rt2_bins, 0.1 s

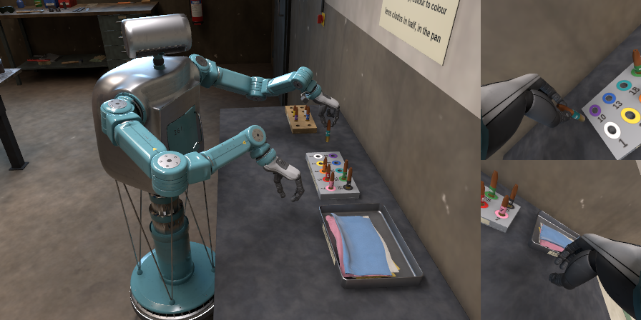R 571 -115 122, 7 0 -100, 100 0 7, 20, tips 15 29 124, 21 64 125, 4 64 125. L 596 353 158, 6 3 -100, -93 -37 -7, 3, tips 16 -33 124, 17 -57 125, 7 -45 63. Base. Camera 825 -1049 846, -35 78 -52, 92 39 -3

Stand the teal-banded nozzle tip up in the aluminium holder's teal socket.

0 128 128 128 128 128 128 201 128 128 128 128 128 128 128 128 128 138 115 124 128 129 127 255 128 128 128 128 128 128 128 128 128 128 128 128
